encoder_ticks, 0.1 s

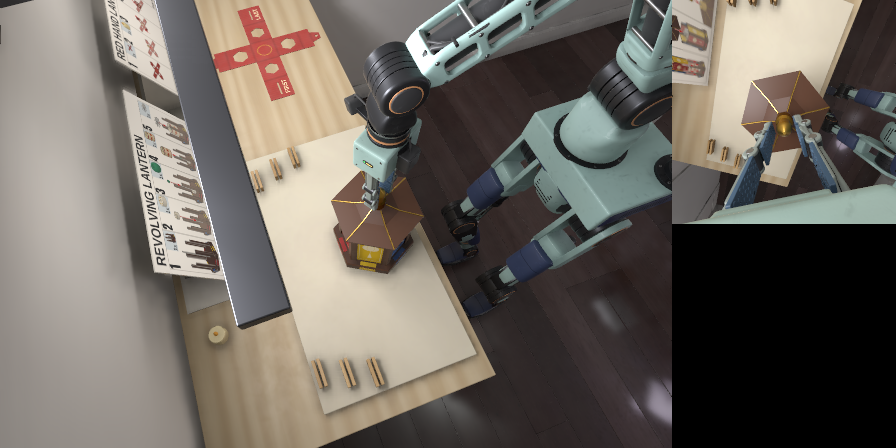R joints 2 20 0 99 0 61 -124, 508 -15 237, 0 0 -100, -85 -53 0, 35. Torso joints 405. Base. Camera 692 307 893, -12 -40 -91, -94 34 -3
2069,2276,2049,3175,2047,2740,640,35,405,0,0,2048

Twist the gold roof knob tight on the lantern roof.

2083,2276,2068,3175,2040,2740,545,35,405,0,0,2048
